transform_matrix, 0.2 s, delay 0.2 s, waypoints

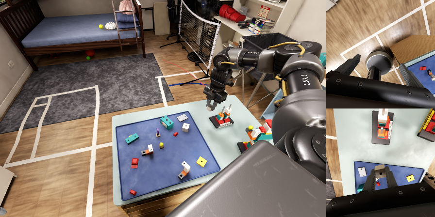R 461 -593 185, 0 1 -100, -100 -4 0, 25. L 399 320 299, 0 -1 -100, 48 -88 1, 110. Base. Camera 117 -45 777, 58 -39 -72, -56 -83 0
right matrix: 0.041 -0.999 0.001 0.461 -0.999 -0.041 0.007 -0.593 -0.007 -0.001 -1.000 0.185; gripper: 0.025
left matrix: 0.880 0.475 0.000 0.399 0.475 -0.880 -0.008 0.320 -0.003 0.007 -1.000 0.299; gripper: 0.110
base: 0.000 0.000 0.000

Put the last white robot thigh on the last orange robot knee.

right matrix: -0.142 -0.990 -0.004 0.447 -0.990 0.142 0.000 -0.653 0.001 0.004 -1.000 0.195; gripper: 0.000
left matrix: 0.880 0.475 0.000 0.400 0.475 -0.880 -0.007 0.320 -0.004 0.006 -1.000 0.300
base: 0.000 0.000 -0.001
